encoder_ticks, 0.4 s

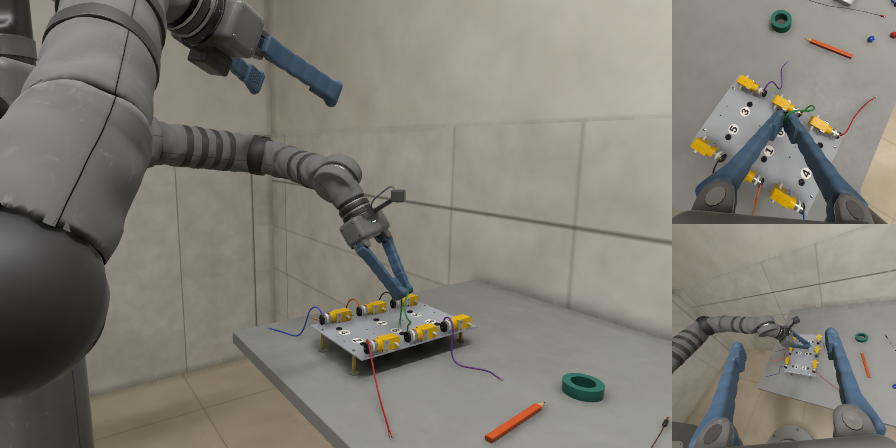R joints 63 46 -20 142 -126 90 14, 424 -82 478, 56 75 -35, 75 -64 -17, 124. L joints 82 43 -93 105 -135 64 12, 620 108 127, 46 -32 -83, -64 -76 -7, 1. Camera 441 -742 402, 6 98 -17, 100 -7 0
2764,2576,1820,3662,609,3074,2212,124,2981,2534,993,3245,517,2775,2182,1

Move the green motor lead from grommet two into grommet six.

2764,2577,1820,3662,609,3074,2212,124,2975,2526,994,3230,518,2768,2178,0
